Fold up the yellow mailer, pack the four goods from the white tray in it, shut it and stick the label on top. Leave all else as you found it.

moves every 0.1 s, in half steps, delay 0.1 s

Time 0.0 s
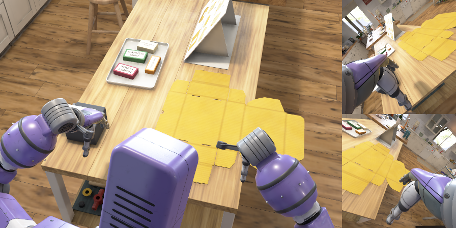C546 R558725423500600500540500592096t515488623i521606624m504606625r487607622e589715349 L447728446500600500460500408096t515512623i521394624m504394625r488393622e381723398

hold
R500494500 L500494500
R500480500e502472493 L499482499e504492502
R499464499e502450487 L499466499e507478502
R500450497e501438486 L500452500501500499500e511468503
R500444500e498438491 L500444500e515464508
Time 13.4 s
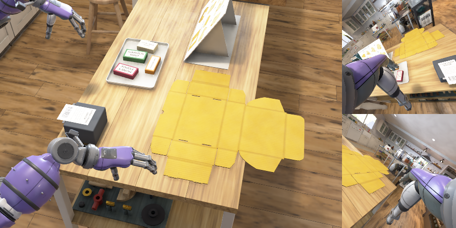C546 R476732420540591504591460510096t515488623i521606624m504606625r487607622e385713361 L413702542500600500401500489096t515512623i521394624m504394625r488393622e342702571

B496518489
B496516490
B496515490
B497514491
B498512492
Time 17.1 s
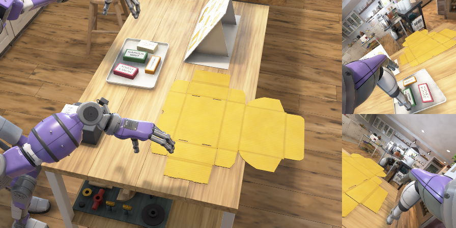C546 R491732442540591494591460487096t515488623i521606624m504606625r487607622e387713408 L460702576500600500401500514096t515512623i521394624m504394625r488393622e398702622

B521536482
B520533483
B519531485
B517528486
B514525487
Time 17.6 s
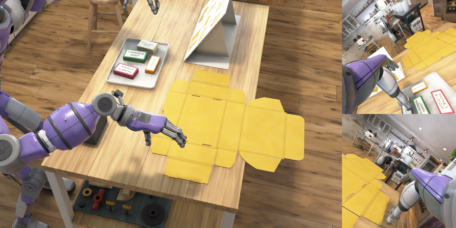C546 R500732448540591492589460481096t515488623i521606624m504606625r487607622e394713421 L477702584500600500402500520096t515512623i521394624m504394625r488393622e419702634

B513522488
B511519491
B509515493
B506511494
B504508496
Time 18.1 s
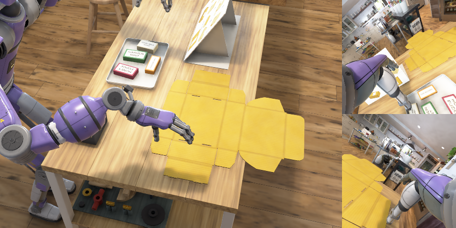C546 R506732452539591490589460478096t515488623i521606624m504606625r487607622e398713429 L488702588500600500403500524096t515512623i521394624m504394625r488393622e432702640

hold
hold
hold
hold
hold
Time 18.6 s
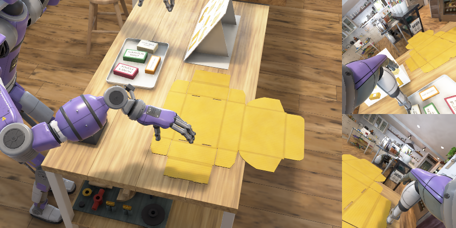C546 R506732452539591490589460477096t515488623i521606624m504606625r487607622e399713430 L489702589500600500403500525096t515512623i521394624m504394625r488393622e434703642

R527534497499500499500 L473530462500516500500t500499500i500501500m500501500r500501500e487498512
R551568491499500496500 L447558424500532500500t500494501i500506501m500507500r500507500e482508513
R560582491 L439574412500546500500t500489501i500511501m500512500r500512500
R557576491499500496500 L443574417499556501500t500485501i500514501m500512500r500512500
R554572494499500496500 L448572428499562501500t500487500i500512500m500512500r500512500
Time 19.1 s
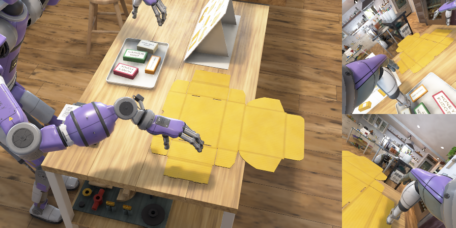C546 R515743451540591490588458477096t515488623i521606624m504606625r487607622e403717435 L481712576500600501410500544089t515506624i521401625m504401625r488400622e431705643

R548566494499500496500 L453570437499564501500t500488500i500511500m500512500r500512500
R531542496 L460566444499566501500t500487500i500511500m500512500r500512500
R511516498 L467560452499566501500t500487500i500512500m500512500r500512500
L469558458497566500500t500490500i500512500m500512500r500512500
L473556462499564499500t500491500i500512500m500512500r500512500
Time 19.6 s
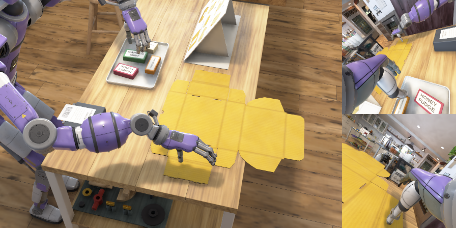C546 R524756449542590489587456478096t515488623i521606624m504606625r487607622e409722443 L469729560500600501449499586049t515484624i521421626m504420625r488420622e429714641

L477554466500564500500t500491500i500506500m500511500r500511500
L480552469500564500500t500492500i500506500m500505500r500505500
L481550474500564500500t500497500i500504500m500504500r500503500
L484546477500560500500
L489528485500538500500t500493498i500505499m500504499
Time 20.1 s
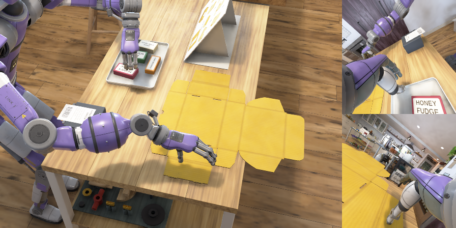C546 R524756449543590489587456478096t515488623i521606624m504606625r487607622e409722443 L463744552500600500506500600023t515472625i521434626m504434625r488434622e432723634

Lt500498500i500501500m500501500
Li500499500m500499500
L500500500
L501506499
R500500500 L500532497
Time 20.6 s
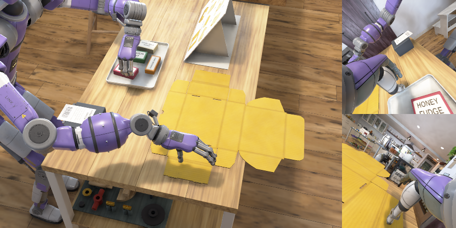C546 R524756449543590489587456478096t515488623i521606624m504606625r487607622e409722443 L462747550500600500522500597020t515471624i521436625m504436625r488435622e434725630

L499556499
L499562499500498500500
L499556499
L499548499
L500538500
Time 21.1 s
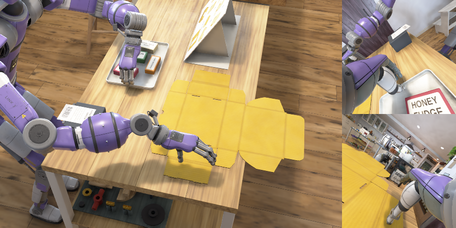C546 R524756449543590489587456478096t515488623i521606624m504606625r487607622e409722443 L462760549500600500522500598020t515471625i521435625m504435625r488435622e430729631

L500522500
hold
hold
L500500500
Lt500497500i500503500m500503500r500503500
Lt500495500i500505500m500505500r500505500
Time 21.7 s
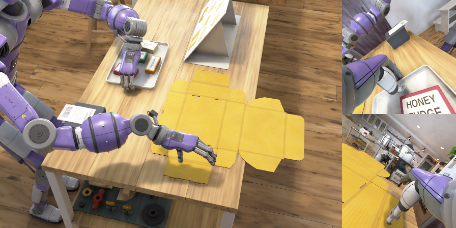C546 R524756449543590489587456478096t515488623i521606624m504606625r487607622e409722443 L462765549500600500522500598020t515471625i521435625m504435625r488435622e428731631

Lt500495500i500505500m500505500r500505500
Lt500495500i500506500m500505500r500505500
Lt500495500i500506500m500505500r500505500
Lt500495500i500506500m500505500r500505500
Lt500495500i500506500m500505500r500506500
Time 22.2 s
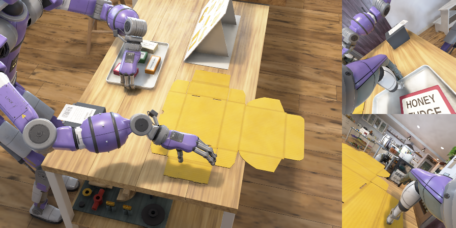C546 R524756449543590489587456478096t515488623i521606624m504606625r487607622e409722443 L462765549500600500522500598006t515464625i521443626m504443625r488442622e428731631

Lt500495500i500501500m500500499r500506500
Lt500494497i500506497m500502498r500502499
Lt502480491i499513494m500506497r501505498
Lt504469483i498520490m501510495r501507497
Lt505467482i498521490m501510496r501506497
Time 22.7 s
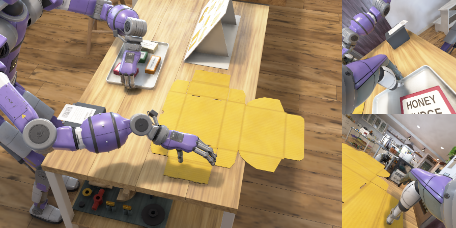C546 R524756449543590489587456478096t515488623i521606624m504606625r487607622e409722443 L462765549500600500522500598000t515460624i521446626m504445625r487446622e428731631

Lr501506497
Lt504468482
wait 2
L500498503
L502498514
L503498530
L502498541
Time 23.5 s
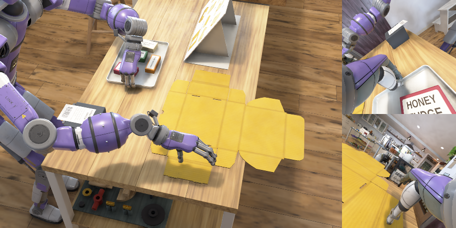C546 R524756449543590489587456478096t515488623i521606624m504606625r487607622e409722443 L462765551500600500522500598000t515458623i520447625m505446625r488446622e428730631

L503498548
L505498555
L507500561
L507500564
L507498567
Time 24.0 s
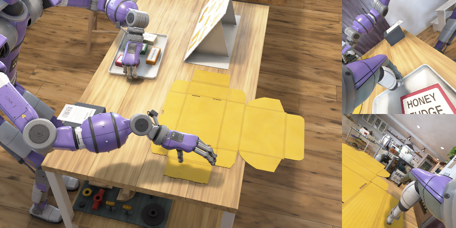C546 R524756449543590489587456478096t515488623i521606624m504606625r487607622e409722443 L463765565500600500522500598000t515458623i520446626m505446625r488447622e423725640

L505498565
L506500563
L506500560
L505498553
L505498544
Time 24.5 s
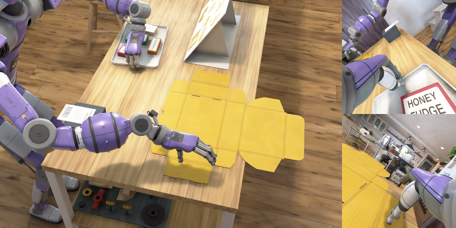C546 R524756449543590489587456478096t515488623i521606624m504606625r487607622e409722443 L465765581500600500522500598000t515458623i520446626m505447625r488447621e416717649

L503498536500502500500
L502498520
hold
L500498500
hold
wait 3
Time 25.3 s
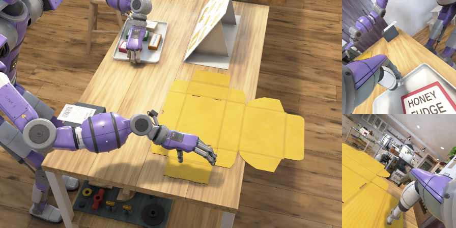C546 R524756449543590489587456478096t515488623i521606624m504606625r487607622e409722443 L465765588500600500523500597000t516459624i520446626m505447625r488448621e414713651

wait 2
Lt502483493i500511496m500504498r500502499
Lt500499500i500501500m500501500r500501500
Lt500501500i500499500m500499500r500499500
Lt500501500i499499500m500498500r500498500
Lt500501499i499498499m500498499r500497500
Lt500502499i500498499m500497499r500497500
Lt500509500i500491499m500492500r500491500
Li501492500m500492501r500491500
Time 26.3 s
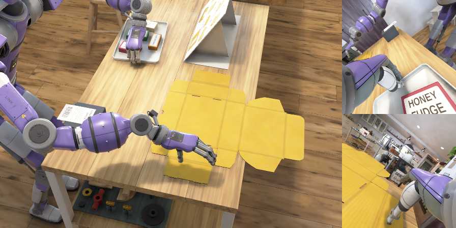C546 R524756449543590489587456478096t515488623i521606624m504606625r487607622e409722443 L465765588500600500523500597003t515462623i520443625m505444624r488445622e414713651

Lr500493500
hold
hold
Lt500501500
L500486500
L500460500
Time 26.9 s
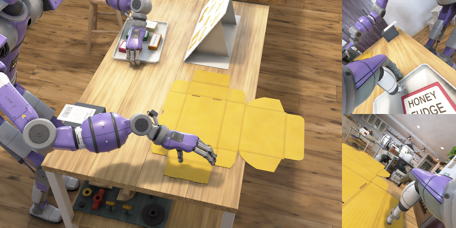C546 R524756449543590489587456478096t515488623i521606624m504606625r487607622e409722443 L465765588500600500523500597019t516470624i521435625m505436625r488435621e414713651

L500442500
L500438500
L499438499
L500438500
L500452500
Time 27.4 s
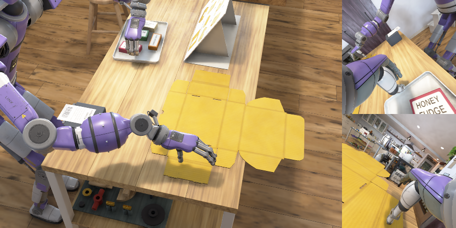C546 R524756449543590489587456478096t515488623i521606624m504606625r487607622e409722443 L465751587500600500523500597020t515471624i521435625m505436625r488435621e415708653

L500474500
hold
hold
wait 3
L501502501
hold
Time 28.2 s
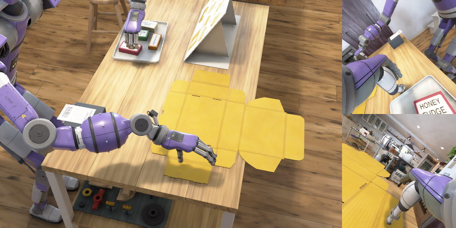C546 R524756449543590489587456478096t515488623i521606624m504606625r487607622e409722443 L465745587500600500523500597020t515471624i521435625m505436625r488435621e416707653

L500502500
hold
hold
L546506485494476497500e512514489
L593512469488452492500
L615514463483442491500
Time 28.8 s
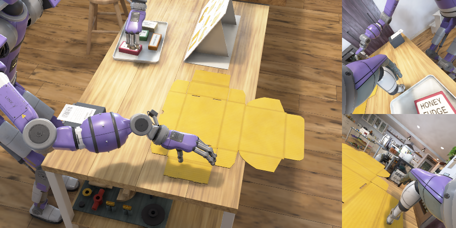C546 R524756449543590489587456478096t515488623i521606624m504606625r487607622e409722443 L469745586501600498516502599020t515471624i521435625m505436625r488435621e417708652

L612514463484442488500
L614514461484442488500
L609514463484444488500
L606514462484444488500
L605514464485446487500
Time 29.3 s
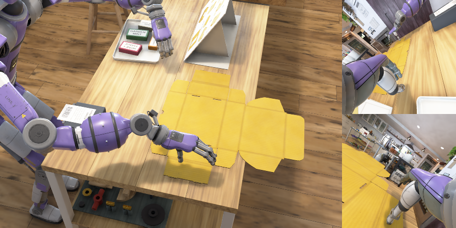C546 R524756449543590489587456478096t515488623i521606624m504606625r487607622e409722443 L499749576513598487466517593020t515471624i521435625m505436625r488435621e425719642

L601512465485448487500
L598514465485448489500
L598512465485448489500
L595512465486450488500
L591512466488452490500
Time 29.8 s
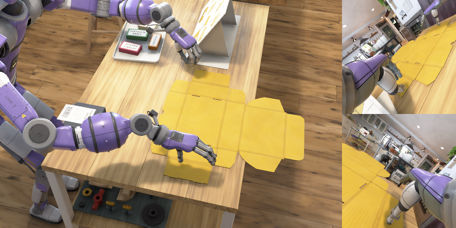C546 R524756449543590489587456478096t515488623i521606624m504606625r487607622e409722443 L526753567528595484430532564020t515471624i521435625m505436625r488435621e433728627

L592512467488452490500
L591512469488454490500
L585512469488456490500
L553506478493470493500
hold
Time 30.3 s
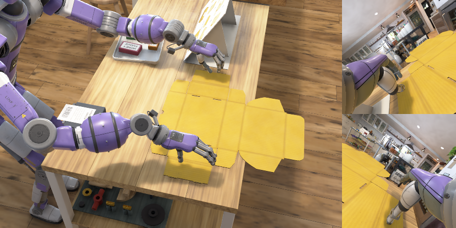C546 R524756449543590489587456478096t515488623i521606624m504606625r487607622e409722443 L550756558541590487414543527020t515471624i521435625m505436625r488435621e442734602

hold
hold
hold
Le505488517
Le511476533
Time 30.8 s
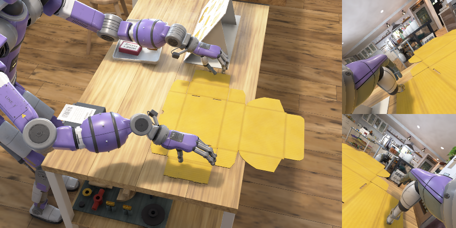C546 R524756449543590489587456478096t515488623i521606624m504606625r487607622e409722443 L552756557543590489413545522020t515471624i521435625m505436625r488435621e443734599

Le514468536
L500500500e513466532
Le513464529
Le513464526
Le513464523
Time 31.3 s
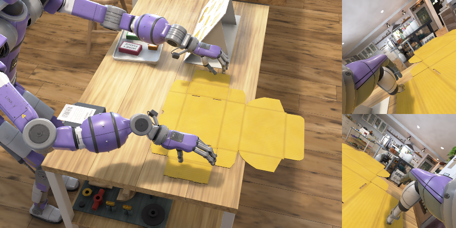C546 R524756449543590489587456478096t515488623i521606624m504606625r487607622e409722443 L552756557544589489413545522020t515471624i521435625m505436625r488435621e446726607

L500500500e512464519
Le509470513
hold
hold
hold
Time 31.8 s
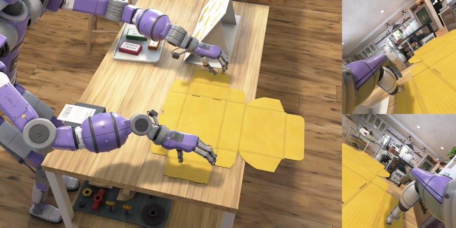C546 R524756449543590489587456478096t515488623i521606624m504606625r487607622e409722443 L552756557543589489413545522020t515471624i521435625m505436625r488435621e449719611

Lt514486499i500491500m500491500r500490500
Lt514483498i500485502m500489502r501485503
Lt513485497i499485502m500485504r501485502
Lt510493497i500485500m500485502r501485501
Lt508497498i500486499m500485501r500485500
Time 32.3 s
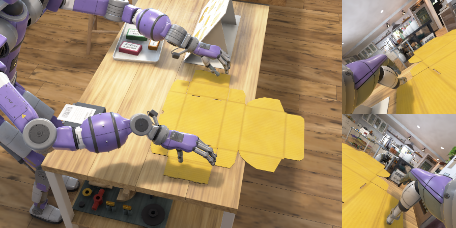C546 R524756449543590489587456478096t515488623i521606624m504606625r487607622e409722443 L552756557543589489413545522019t531455622i520420627m504422628r488419624e449719611

Lt507499499m500487500r499485499
Lt506500499m500487499r499485498
Lt506500499i500497500m500488498r499487498
Lt506500498i500497500m500489497
Lt506500498i500497500m500492497
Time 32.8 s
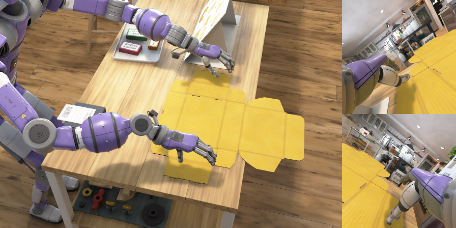C546 R524756449543590489587456478096t515488623i521606624m504606625r487607622e409722443 L552756557543589489413545522035t542453620i521406626m504400627r487395622e449719611

Lt505500498i500497500
Lt505500499i500497500m500498500r500499500
Rt513505501 Lt505500499i500497500
Rt518512501 Lt505499498i500496499
Rt517525502 Lt509499496i500495499
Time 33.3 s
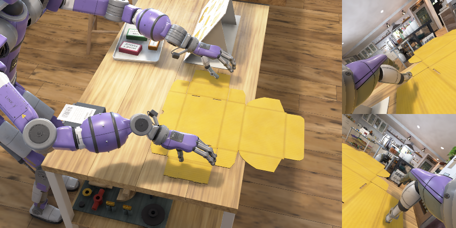C546 R524756449543590489587456478096t523491624i521606624m504606625r487607622e409722443 L552756557543589489413545522041t551453618i521401626m504393625r487393622e449719611

Rt510533501 Lt519497490i500495499
Rt507533498 Lt521497488i500496499
Rt505532495 Lt520496486
Rt505523494 Lt518495484
Rt505514496 Lt516493483
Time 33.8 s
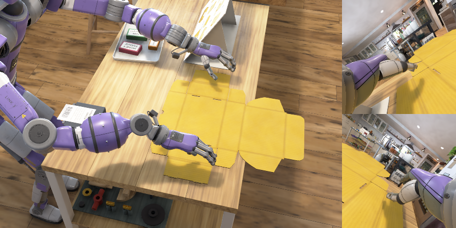C546 R524756449543590489587456478053t539538622i521606624m504606625r487607622e409722443 L552756557543589489413545522039t578449601i521395624m504394626r487393622e449719611

Rt505506497 Lt510494487
Rt505502498 Lt505495492
Rt505501499 Lt503496493
Rt504500499
Rt504500499
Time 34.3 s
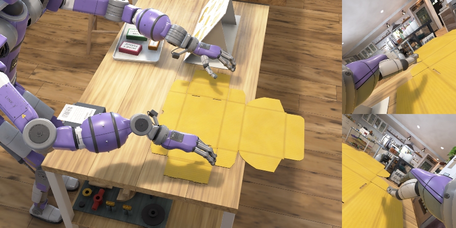C546 R524756449543590489587456478044t547547618i521606624m504606625r487607622e409722443 L552756557543589489413545522030t593439583i521394624m504394626r487393622e449719611

Rt499500500 Lt500499499
Rt510501495
Rt520501492
Rt522502489
Rt521504487 Lt499499500
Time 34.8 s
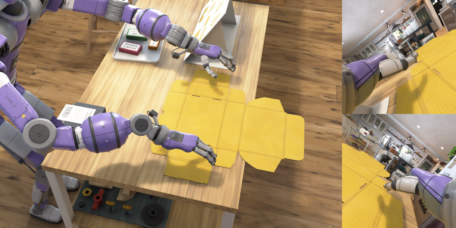C546 R524756449543590489587456478043t564547612i521606624m504606625r487607622e409722443 L552756557543589489413545522029t593438581i521394624m504394626r487393622e449719611

Rt519505484
Rt517506483
Rt513506484
Rt507505490 Lt499499500
Rt503505492
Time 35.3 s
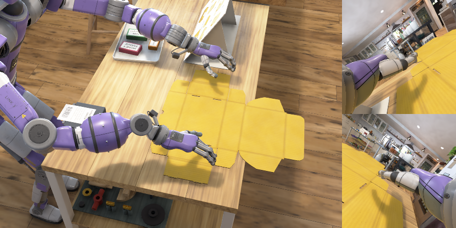C546 R524756449543590489587456478034t592557588i521606624m504606625r487607622e409722443 L552756557543589489413545522028t592437581i521394624m504394626r487393622e449719611

Rt501504495
hold
Rt500502498 Lt500500499
R501504499 L503504500499500499500
R509524498499500496500 L509524498499500496500
R516546496497500494500 L516548496499500496500t499500500
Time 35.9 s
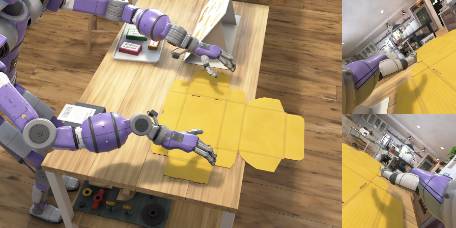C546 R524756449543590489587456477029t593562581i521606624m504606625r487607622e409722443 L552756557544589489414545522027t591436580i521394624m504394626r487393622e449719611

R520558495497500494500t499501500 L519558494497500494500
R519554497499500493500 L517554495499500493500
R509546498t499501500 L509546498
R501536499t499501500 L503536500
R500530500 L500530500
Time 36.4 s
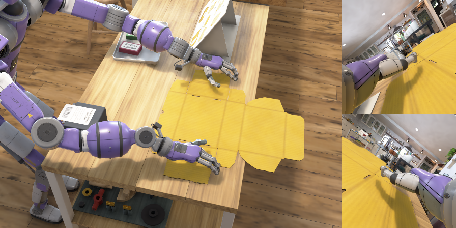C546 R529769448547587488585451478028t592563580i521606624m504606625r487607622e411727451 L556769556547587488416549522027t590436580i521394624m504394626r487393622e448725602

R500528503t499500500 L500528500
R500516500 L500516500
hold
Rt499500500 Lm499501500
Rm500499500
